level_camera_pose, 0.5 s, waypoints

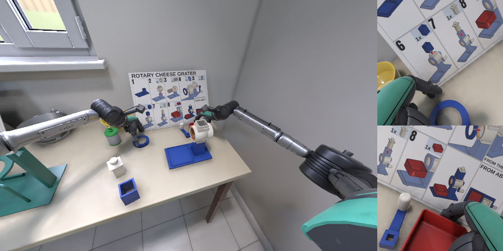R 84 442 537, -26 96 -5, -31 -3 95, 86, tips 15 -4 125, 24 97 125, 7 97 125, -10 43 56, -22 42 51. L -208 426 441, 22 97 -5, 14 -9 -99, 96, tips 15 9 124, 24 -101 126, 7 -103 126, -10 -40 66, -21 -40 59. Base. Camera 471, 3 62 78, 100 -6 0
R521610384474596495469497595086t500500500i500500500m500500500r500500500l500500500 L448606360522597495514491401096t500500500i500500500m500500500r500500500l500500500 B500500500

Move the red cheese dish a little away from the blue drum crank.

R521611384474596495468497595072t499516502i499490501m500490500l501499501 L448607361501600498507498400096i500499500
